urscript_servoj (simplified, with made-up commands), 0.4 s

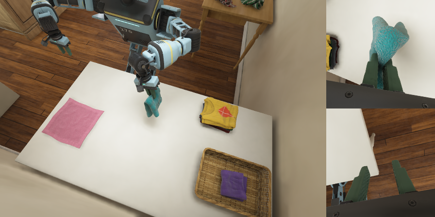R joints 137 67 -101 117 99 -93 48, 439 -335 178, 0 -1 -100, 3 -100 1, 40. L joints 144 40 -108 81 90 -100 35, 596 348 266, 10 34 -94, 1 -94 -34, 10. Torso joints 393. Base. Camera 1003 517 969, -45 -12 -88, -34 94 5
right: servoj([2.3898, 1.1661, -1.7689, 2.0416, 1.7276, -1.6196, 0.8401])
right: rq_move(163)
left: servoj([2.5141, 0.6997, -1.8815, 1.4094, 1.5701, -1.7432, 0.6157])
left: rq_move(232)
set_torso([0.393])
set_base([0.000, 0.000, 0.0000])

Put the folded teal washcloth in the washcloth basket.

right: servoj([2.3898, 1.1648, -1.7689, 2.0415, 1.7277, -1.6199, 0.8411])
left: servoj([2.5140, 0.6997, -1.8821, 1.4091, 1.5692, -1.7434, 0.6143])
left: rq_move(243)
set_base([0.012, 0.035, 0.0012])
